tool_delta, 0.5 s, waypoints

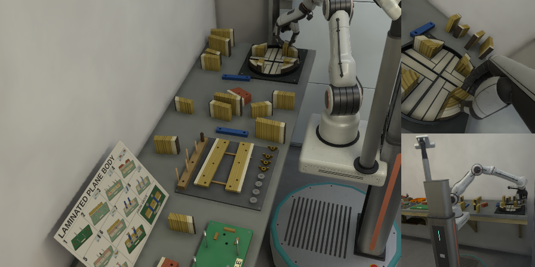R 327 1230 1978, 0 100 0, -95 0 33, 21, tips 22 44 176, 34 87 178, 9 87 178, -14 61 79, -31 60 72. Base. Camera 2164, -6 68 73, 100 9 0

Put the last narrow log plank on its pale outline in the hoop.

R501498501500500500485t502512497i499493498m499495498r500500500l501500500 B500500500
